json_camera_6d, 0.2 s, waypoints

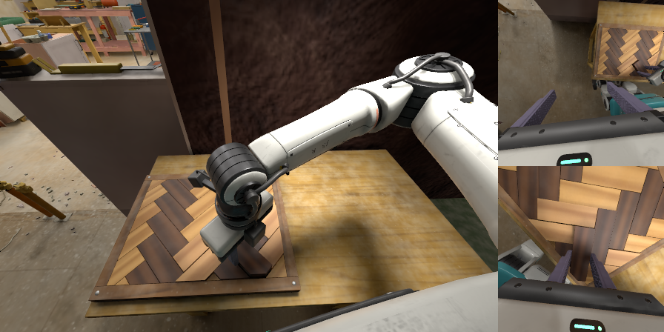R -15 189 409, 0 70 72, 68 -53 51, 45. L -436 -50 106, 0 70 72, 97 -17 17, 128. Base. Head -14 46. Camera 490, 0 -70 -72
{"right": {"position": [-0.015, 0.189, 0.409], "rotation": [-0.735, -0.487, 0.472, 0.678, -0.529, 0.511], "gripper": 0.045}, "left": {"position": [-0.436, -0.050, 0.106], "rotation": [-0.242, -0.697, 0.675, 0.970, -0.174, 0.168], "gripper": 0.128}, "base": [0.000, 0.000, 0.000], "head": [-0.244, 0.802]}

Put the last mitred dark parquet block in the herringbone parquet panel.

{"right": {"position": [-0.015, 0.194, 0.414], "rotation": [-0.735, -0.487, 0.473, 0.678, -0.528, 0.511], "gripper": 0.035}, "left": {"position": [-0.436, -0.050, 0.106], "rotation": [-0.242, -0.697, 0.675, 0.970, -0.174, 0.168], "gripper": 0.128}, "base": [0.000, 0.000, 0.000], "head": [-0.244, 0.802]}
